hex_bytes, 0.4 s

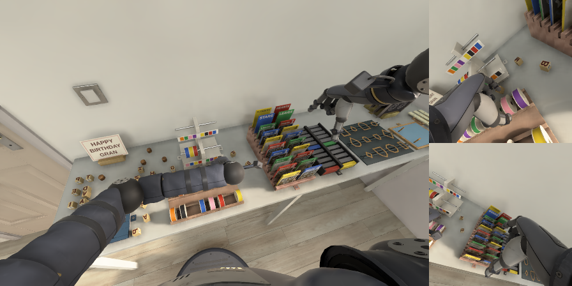R 299 298 326, 0 100 0, -13 0 99, 72, tips 15 -12 123, 16 105 124, 6 43 74, -10 40 67, -21 39 59. L 43 632 348, 0 100 0, 28 0 -96, 40, tips 15 -9 124, 14 -84 126, 6 -43 75, -10 -40 66, -21 -39 60. Base. Camera 1506, 0 77 64, 100 0 0

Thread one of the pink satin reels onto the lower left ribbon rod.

80080080080080080040F8008008008008008008008008008008008008008008007E480A8B1800800800963800800800800800800800800800800800800800800800800800800
